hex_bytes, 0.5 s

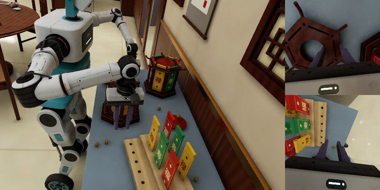R 1 562 578, 0 100 0, -97 0 -24, 35. L 14 808 1334, 1 100 0, 99 -1 12, 57. Base. Camera 834, 8 57 82, 99 -15 0

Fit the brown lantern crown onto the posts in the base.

800800800800800800BA76918032DA800800800A23800800800
